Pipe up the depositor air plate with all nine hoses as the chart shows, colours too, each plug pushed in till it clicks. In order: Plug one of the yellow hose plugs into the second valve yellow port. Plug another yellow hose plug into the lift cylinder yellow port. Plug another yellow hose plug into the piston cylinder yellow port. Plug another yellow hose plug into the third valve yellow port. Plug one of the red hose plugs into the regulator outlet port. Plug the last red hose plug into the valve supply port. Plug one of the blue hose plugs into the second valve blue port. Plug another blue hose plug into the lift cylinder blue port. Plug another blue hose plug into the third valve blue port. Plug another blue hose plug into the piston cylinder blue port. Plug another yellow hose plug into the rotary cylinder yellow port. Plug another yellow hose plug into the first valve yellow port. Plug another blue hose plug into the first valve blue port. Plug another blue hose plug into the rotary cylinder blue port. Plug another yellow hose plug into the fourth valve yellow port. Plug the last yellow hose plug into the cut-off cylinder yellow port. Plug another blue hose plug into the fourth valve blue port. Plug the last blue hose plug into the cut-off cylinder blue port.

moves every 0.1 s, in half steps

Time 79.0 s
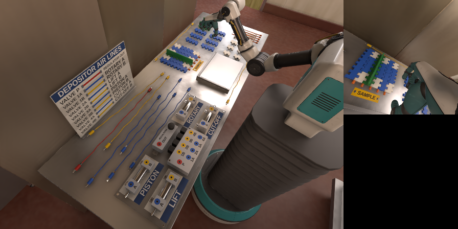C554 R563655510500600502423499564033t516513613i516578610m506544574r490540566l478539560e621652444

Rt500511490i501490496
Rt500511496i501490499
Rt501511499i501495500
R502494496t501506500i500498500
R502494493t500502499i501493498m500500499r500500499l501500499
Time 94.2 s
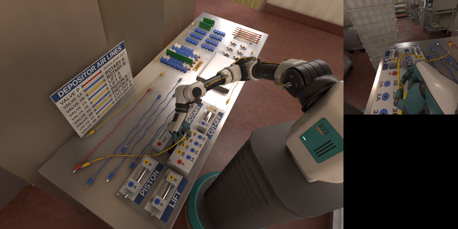C554 R527691350543574447424498436003t518534606i518559608m507545563r490543556l478542551e597644423

hold
R499504498499500504500
R499510498498500507500
R501512498498500507500
R501510498
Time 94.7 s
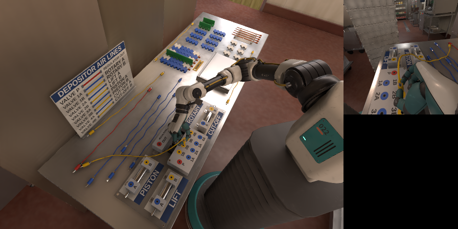C554 R527693350540575447424495436003t518534606i518559608m507545563r490543556l478541551e598644423

R501508498
R499508498
hold
hold
hold
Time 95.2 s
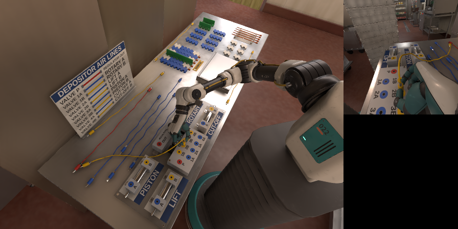C554 R527694350540575447424495436003t518534606i518559608m507545563r490543556l478541551e598646422

R499502498i501495497r500500501
R499506498t500505498i501494497
R501510498r499500500
R501512498t499506497i501492496r500500499l500501500
Rt500508496i502491496
